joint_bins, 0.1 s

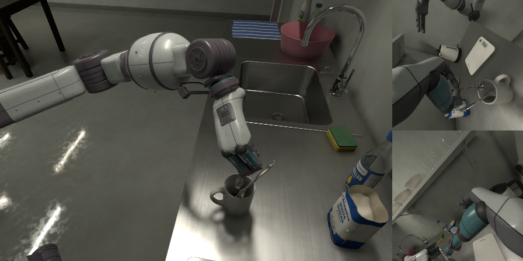R joints 30 63 77 141 -110 91 -72, 449 -518 369, 88 40 -24, 42 -91 3, 119, tips 21 -14 152, 30 130 154, 6 130 155. L joints 129 5 -69 77 107 -63 -68, 737 -330 196, 41 -39 -82, 63 78 -5, 0, tips 25 -44 133, 28 -66 136, 9 -55 89. Torso joints 285. Camera 427 -552 637, 41 60 -68, 82 -57 0

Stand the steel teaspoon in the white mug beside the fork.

128 129 128 128 128 128 128 255 128 128 128 128 128 128 128 128 128 126 128 126 129 128 130 128 0 128 128 128 128 128 128 128 128 128 127
